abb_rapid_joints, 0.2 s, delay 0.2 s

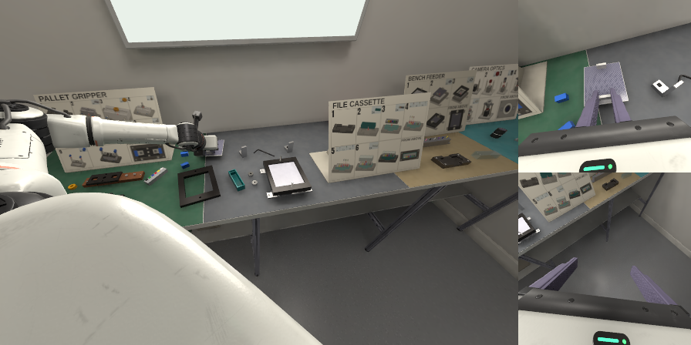R joints 47 130 -12 142 -58 62 36, 327 -327 324, 56 4 -83, 0 -100 -5, 128. L joints 75 85 -99 103 -144 53 84, 495 589 43, 52 44 -73, 64 -77 0, 27. Torso joints 402. Base. Head 36 45. Camera 136 48 513, 57 42 -71, 59 -80 0
T_ROB_R: MoveAbsJ [47.2,129.7,-12.3,141.6,-58.4,62.2,35.9], vmax, fine, tool0;
T_ROB_R: g_MoveTo 128.0;
T_ROB_L: MoveAbsJ [74.9,85.3,-98.7,103.0,-144.1,52.7,83.9], vmax, fine, tool0;
T_ROB_L: g_MoveTo 27.0;
Set_torso [401.9];
Set_base [0.0,0.0,0.0];
Set_head [36.4,45.0];

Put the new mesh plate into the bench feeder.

T_ROB_L: MoveAbsJ [76.8,87.0,-96.2,105.0,-140.9,55.5,80.0], vmax, fine, tool0;
T_ROB_L: g_MoveTo 0.1;
Set_base [0.1,0.0,0.0];
Set_head [36.3,44.9];
